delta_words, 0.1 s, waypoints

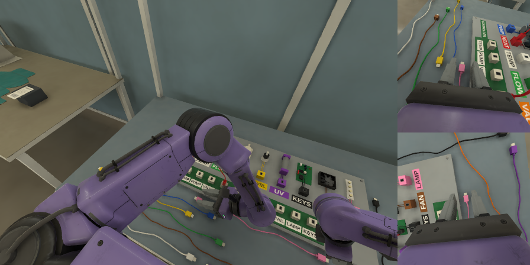R 391 593 90, 43 88 -20, -44 1 -90, 36. L 17 644 270, -78 50 38, 44 0 90, 36. Base. Camera 691, 0 73 68, 100 0 0

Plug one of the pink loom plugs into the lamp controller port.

R up 1 near 1 tipaway 0 L left 2 down 4 away 1 tipaway 0 B500500500
